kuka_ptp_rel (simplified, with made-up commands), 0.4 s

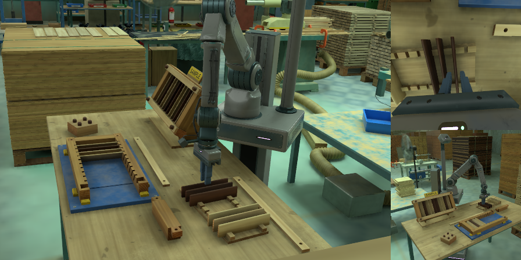R joints 6 39 10 126 -21 17 61, 457 19 64, 0 0 -100, -63 -78 0, 20. Torso joints 613. Base. Camera 1730 534 754, -86 -38 -35, -42 91 4

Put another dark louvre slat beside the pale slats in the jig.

PTP_REL {A1 -1.19, A2 2.23, A3 -1.44, A4 -0.30, A5 -0.38, A6 -2.16, A7 0.41}
